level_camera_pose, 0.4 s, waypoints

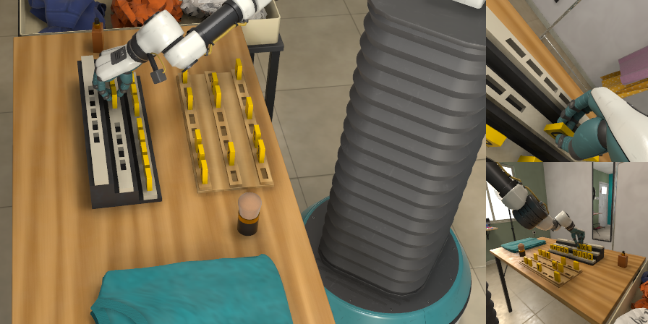R -224 1233 1427, -8 97 24, -98 -2 -21, 9, tips 15 34 125, 24 58 126, 7 57 126, -10 43 56, -22 42 51. Base. Camera 1322, 4 71 70, 100 -6 0
R444808607492597524402498479009t500500500i500500500m500500500r500500500l500500500 B500500500

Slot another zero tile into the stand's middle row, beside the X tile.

R444807607492597524402498479018t501496500i500506500m500506500r500500503l500500503
